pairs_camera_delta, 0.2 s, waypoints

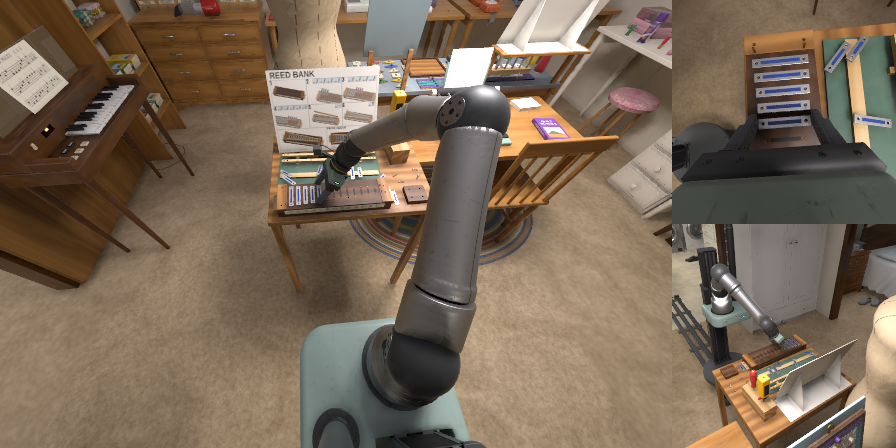R -59 -117 848, -54 52 66, -10 -82 56, 77. Camera 1452, 0 -57 -82

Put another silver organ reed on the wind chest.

position x=+1 y=+1 z=+4 rotation rx=+0.0 ry=+0.4 rz=-0.1 grip=-9
